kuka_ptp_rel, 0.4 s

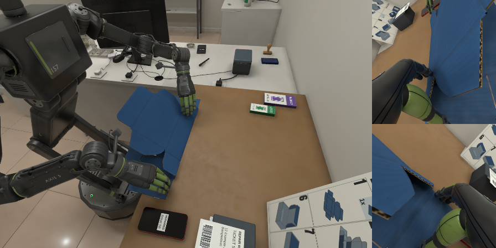R joints 18 47 -29 108 36 -61 27, 485 -253 15, 4 6 -100, 98 17 5, 96, tips 15 -13 123, 21 106 124, 4 105 125, -12 107 122, -28 104 102. L joints 46 35 -48 88 76 -67 -35, 509 126 48, 1 -2 -100, -36 93 -2, 96, tips 15 12 123, 17 -100 126, 4 -106 126, -13 -107 121, -28 -104 102. Torso joints 423. Base. Camera 708 -509 609, -20 67 -72, 97 24 -6

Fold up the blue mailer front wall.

R: GRIP(88.6)
R: SET_thumb({thumb_x 0.0, thumb_y 1.3, thumb_z -0.1})
L: PTP_REL {A1 -0.39, A2 -0.13, A3 -0.12, A4 -0.37, A5 -0.15, A6 0.47, A7 -0.40}
L: GRIP(95.5)
L: SET_index({index_x 2.3, index_y -1.1, index_z -0.1})
